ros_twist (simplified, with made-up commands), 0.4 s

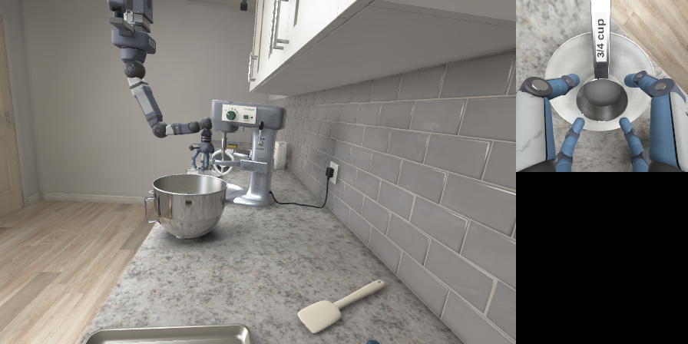R 57 403 55, 0 0 -100, -99 12 0, 93, tips 0 -55 146, 54 0 147, 0 54 147, -55 0 147. Base. Camera 1565 525 396, -97 12 -22, 10 99 9

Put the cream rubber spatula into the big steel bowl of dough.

twist: {linear: {x: 0.070, y: 0.012, z: 0.074}, angular: {x: 0.26, y: -0.05, z: 0.00}}
gripper: {position: 0.093}
thumb: {thumb_x: 0.000, thumb_y: 0.000, thumb_z: 0.000}
index: {index_x: 0.000, index_y: 0.000, index_z: 0.000}
middle: {middle_x: 0.000, middle_y: 0.000, middle_z: 0.000}
ring: {ring_x: 0.000, ring_y: 0.000, ring_z: 0.000}
cmd_vel: {linear: {x: 0.000, y: 0.000}, angular: {z: 0.000}}
